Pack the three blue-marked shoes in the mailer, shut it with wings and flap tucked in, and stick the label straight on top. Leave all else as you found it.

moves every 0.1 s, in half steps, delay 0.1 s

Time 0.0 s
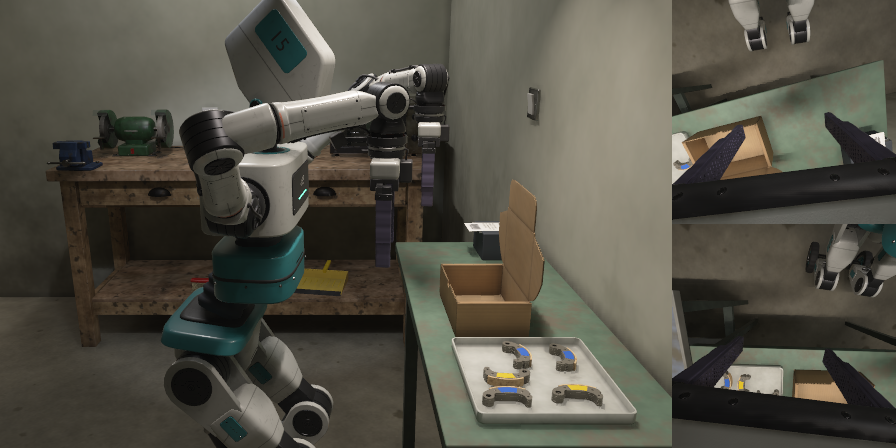C517 R523595513500600500511500599128e454540488 L552590598500600500511500599128e522537665

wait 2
R500500504502502500500
R501502508506506498500
R501502514508510495500e490500501
R501502520512512495500e486494503
R502502528516516495500e484498501
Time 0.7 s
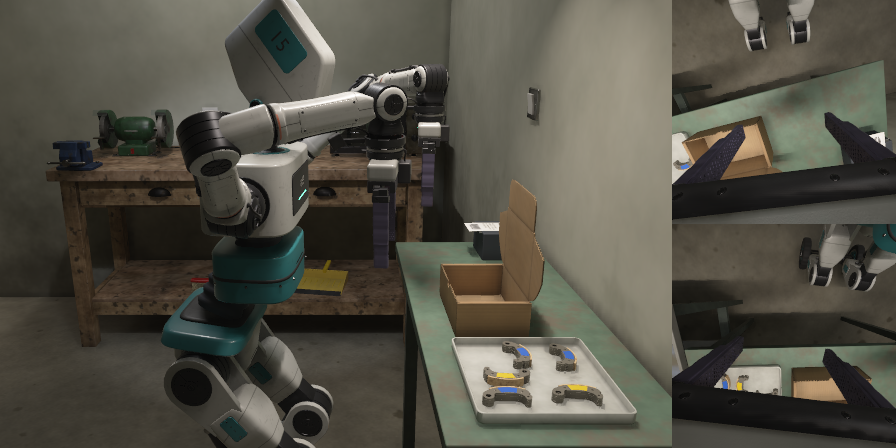C517 R523595516502600505517495598128e452541488 L552591598500600500511500599128e522537665

R502502534520522495500e480500499
R502500538522526495500e476500500
R505496544526530494500e474502498
R507492548532534494500e470506498
R509486552538538496500e466508496
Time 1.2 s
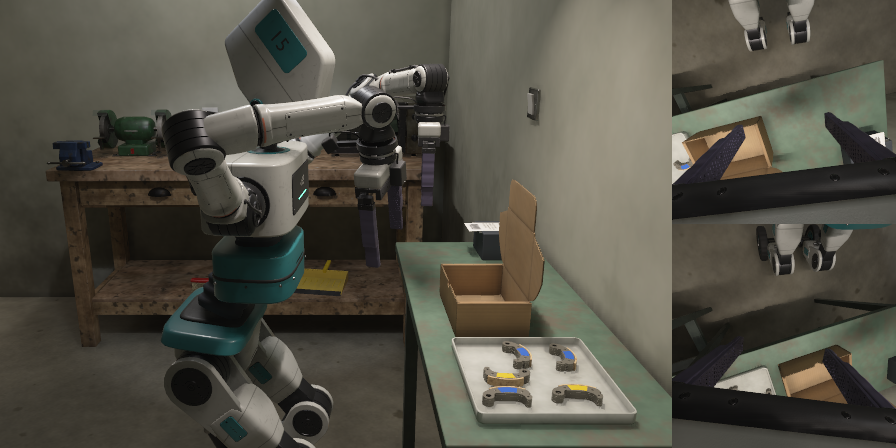C517 R524595526511596524540473588128e447540488 L552590598500600500511500599128e522537665

R512480555542542497500e464508496
R514474557546546499500e460510497
R518466555552550501500e458514497
R521456551558552504500e458518497
R525446544565554508500e458522497
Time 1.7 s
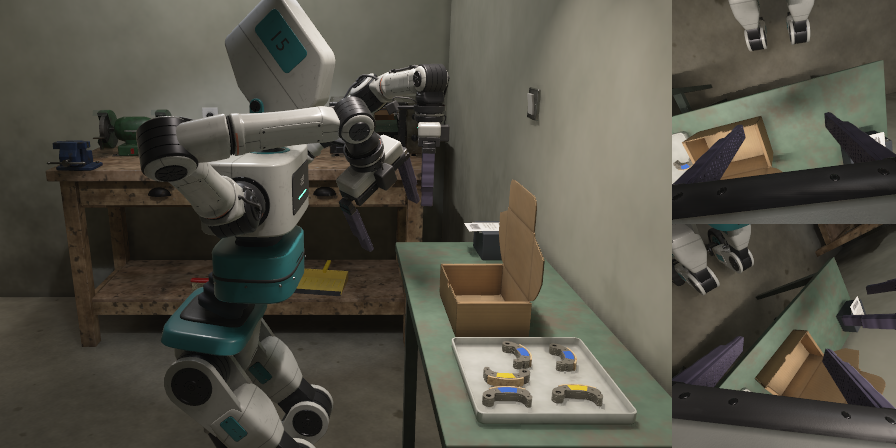C517 R528588542531578555570442543128e436543487 L552590598500600500511500599128e522536665

R528438536569558512500e456524497
R532430524575558515500e456528495
R533426510583558521500
R536426492590556524500
R534428474594554528500
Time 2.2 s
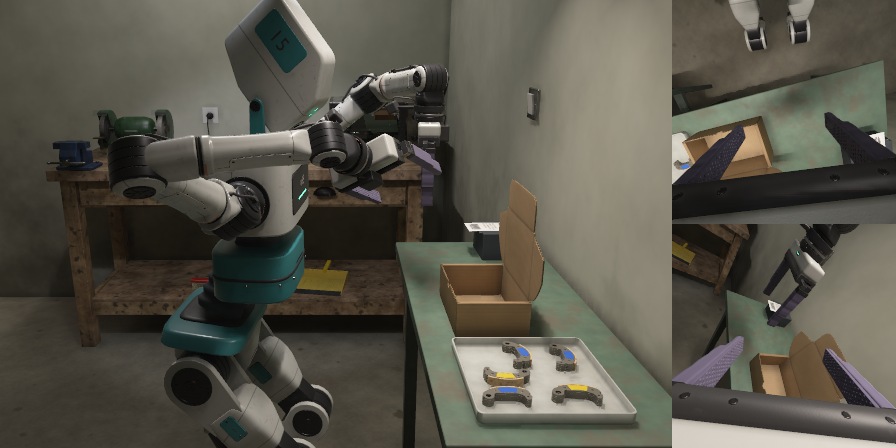C517 R537569548560536572579456456128e424550486 L552590598500600500511500599128e522536665

R533434458600552532500
R532446444606550535500e468548494
R528458432611544539500e471554492
R521470428617538539500
R518482431621532540500
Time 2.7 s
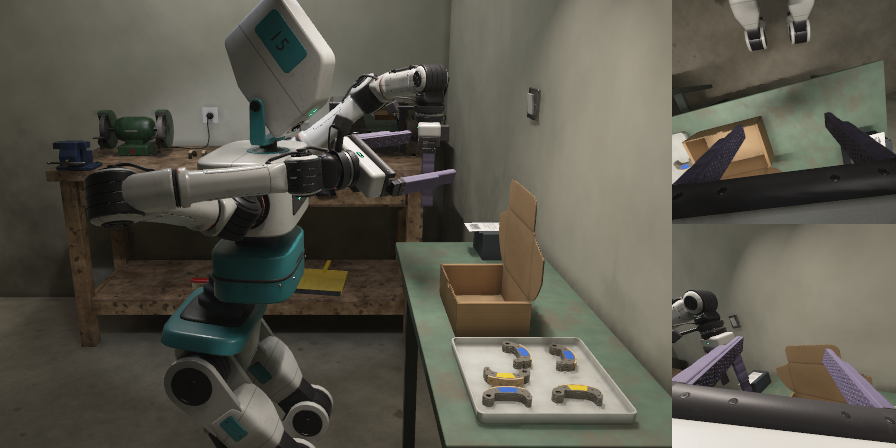C517 R545554533586495550546550426128e414562485 L552591598500600500511500599128e522536665

R518496435623526540500
R520508441621522540500
R525520452609518541500e529556476
R528532466591518540500e542546473
R531542476571516540500e558536474
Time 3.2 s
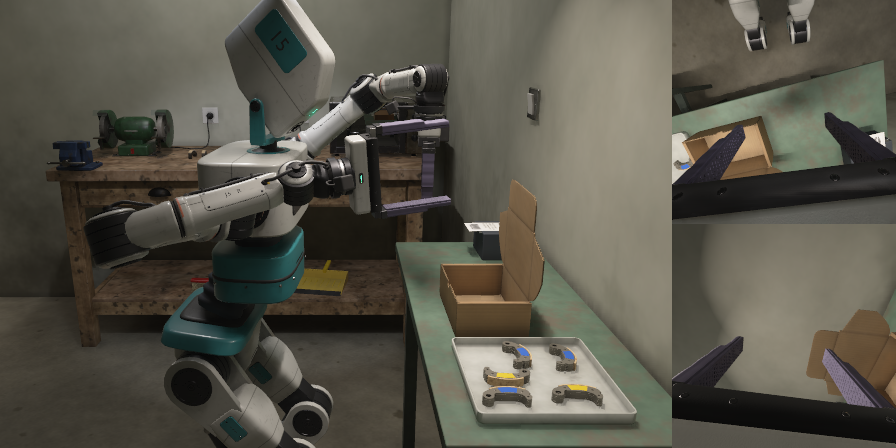C517 R551556518598494519503599515128e415577481 L552590598500600500511500599128e522537665

R531548484551516539500e566528474
R529554490539514542500e573516477
R524558496531514542500e575508481
R516562501525514544500e575504485
R506564504523514547500
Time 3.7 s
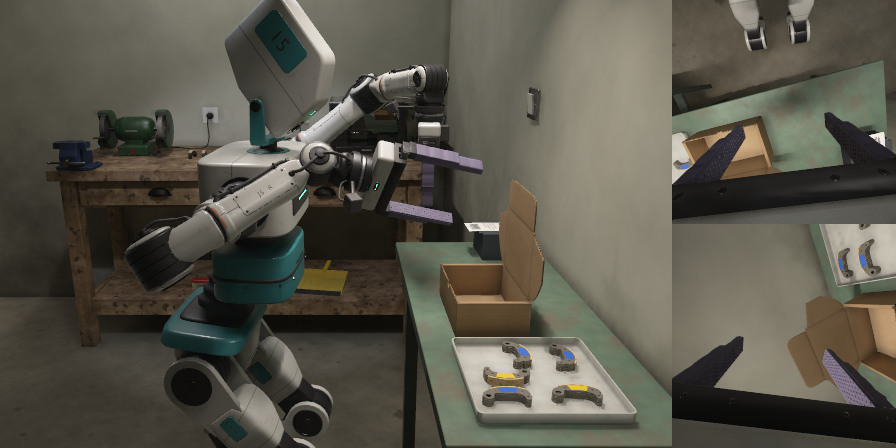C517 R559570515596527509473578557128e433583475 L552590598500600500511500599128e522537665

R496566506525516548500
R487568509527518552500e568486498 Le502500500
R476566508528522554500e560478502
R464560506528528556500e554472505
R454556505528532556500e547468507
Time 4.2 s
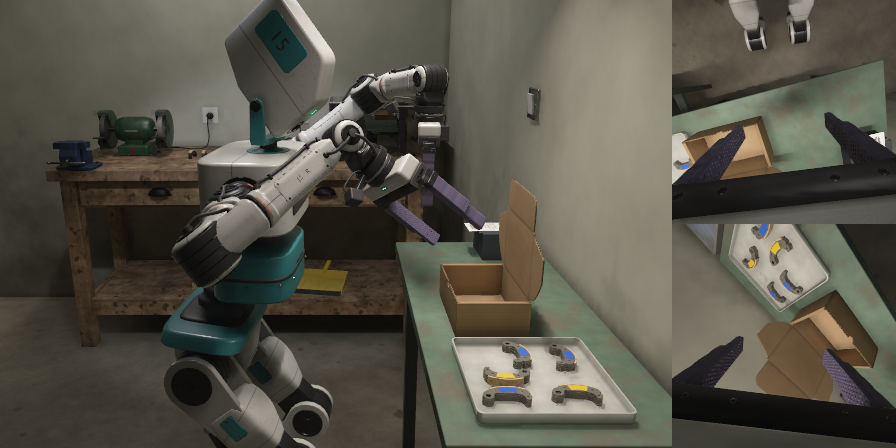C517 R555589517573568506455541580128e452581473 L552590598500600500511500599128e522537665

R448544499523534553500e539466510
R446532495519536551500e533470508
R446522495515536545500e529468510
R445512493511534541500e519468509
R447504491508532538500e515470509
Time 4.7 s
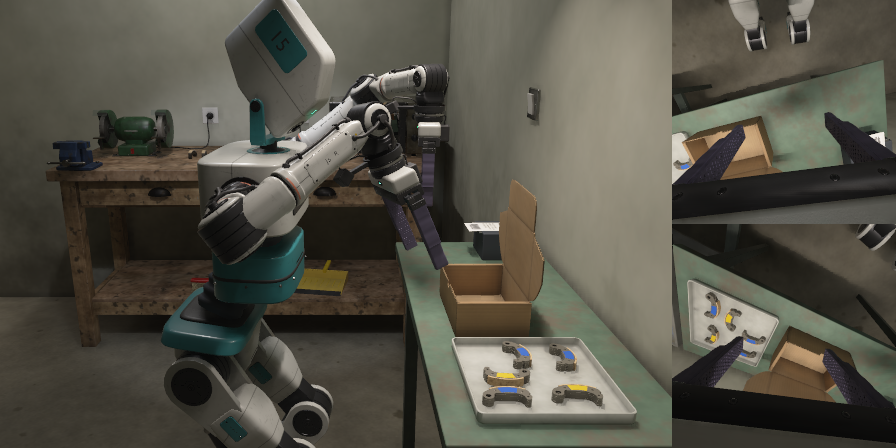C517 R540598517536593504476505597128e462572476 L552590598500600500511500599128e522537665

R451498491504530532500e511470509
R457494493502526528500e511472509
R461492492500524526500e508476507
R465490492499520522500e506480508
R472490494499516516500e502484506
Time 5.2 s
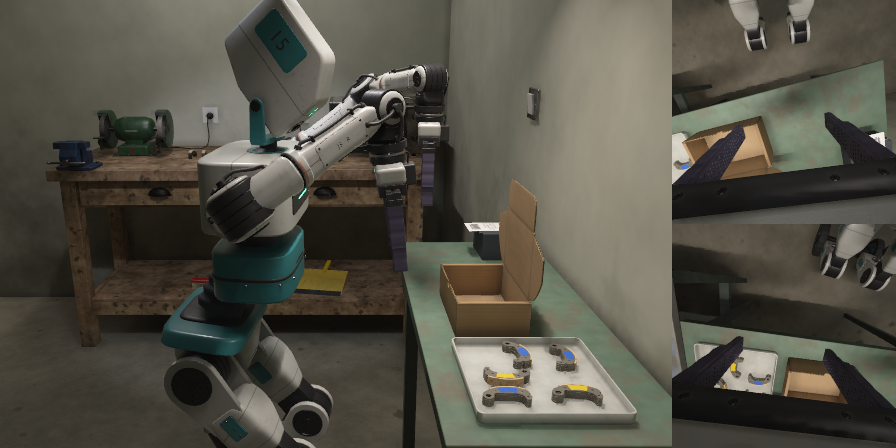C517 R528597515509600501502499600128e465564478 L552590598500600500511500599128e522537665

R478492495499512512500e502488504
R484494495499510510500e502490504
R490496497
R496498498500502502500
hold
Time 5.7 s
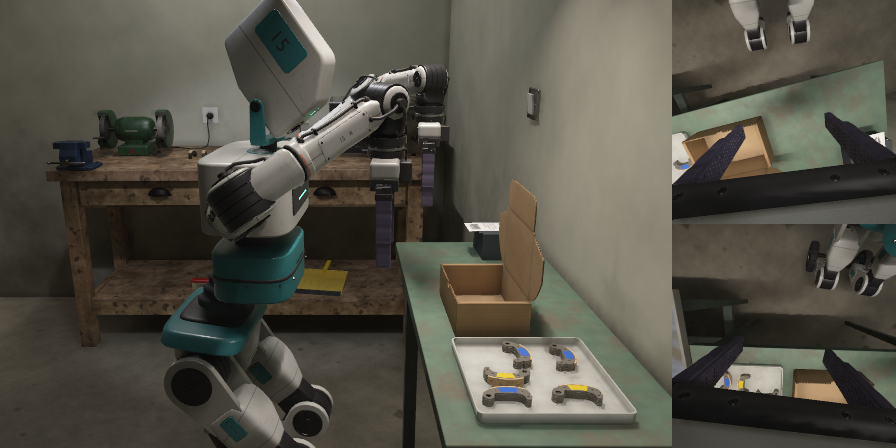C517 R523595513500600500511500599128e465561479 L552591598500600500511500599128e522537665

hold
hold
B500500498
B500500493
B500500486
R500500500 B501500478
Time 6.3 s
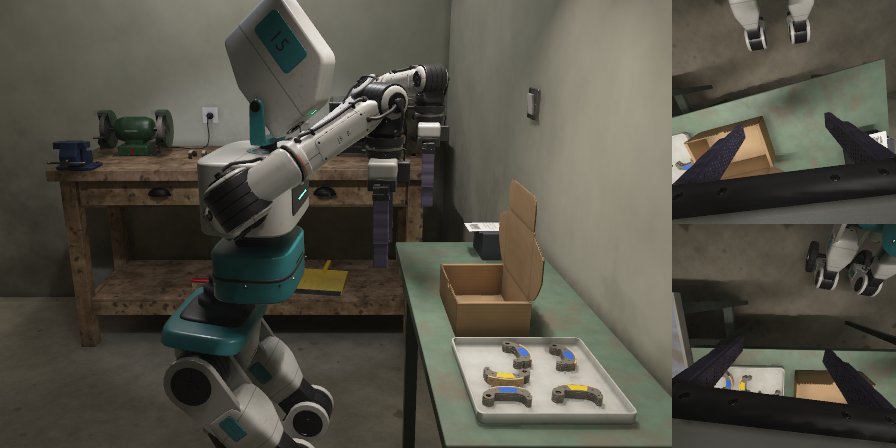C517 R522595512500600500513500599128e464561479 L552590596500600500513500599128e522537665

B501500472
L500500498 B501500466
R498500498 B501500460
B501500454
B502500448
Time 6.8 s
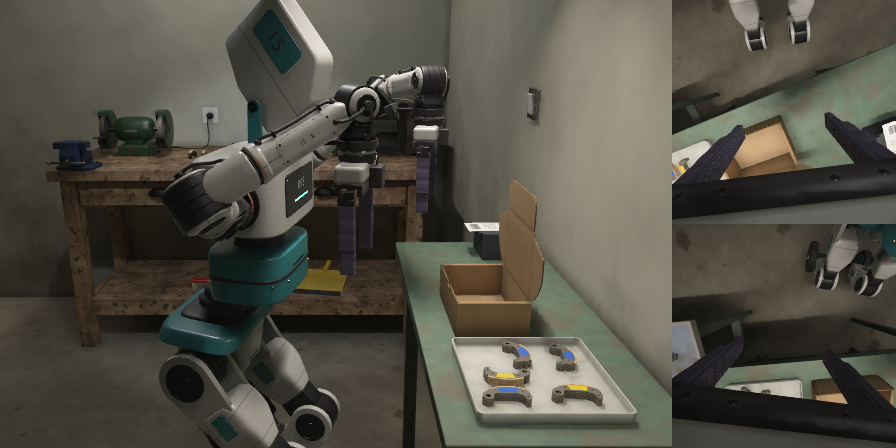C517 R508595503500600500526500597128e449562477 L549590582500600500525500597128e528537655

B502500443
B502500439
B502500434
B502500430
L500500498 B502500427
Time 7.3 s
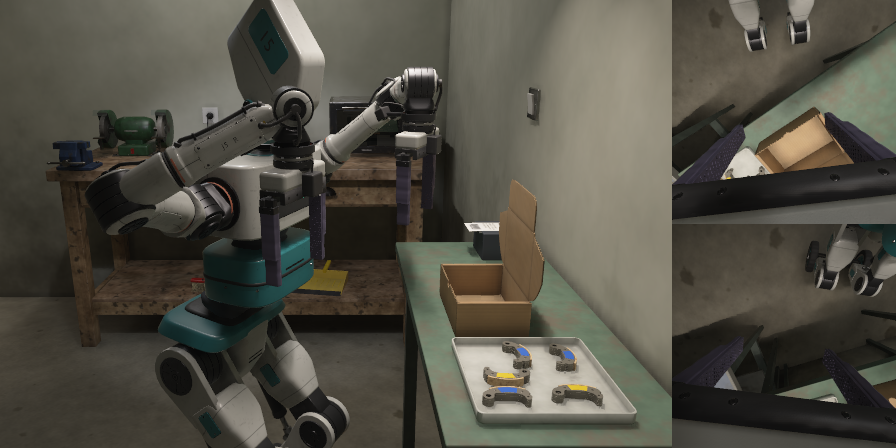C517 R482595490500600500548500588128e419562479 L540590557500600500548500588128e537537634

R498500500 B502499425
B502499422
B502500420
B502500419
B502500418
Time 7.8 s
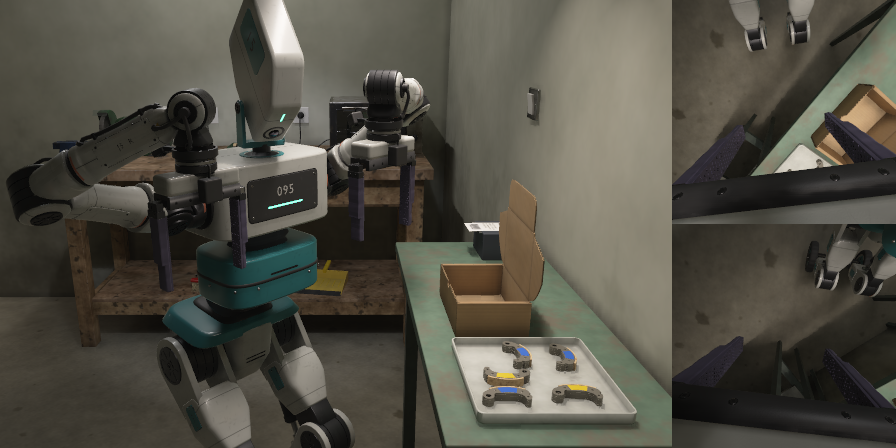C517 R444595484501600500572500569128e381562492 L521590530500600500572500570128e540537605

B502500418
B502500419
B503500420
B503500421
B502500423
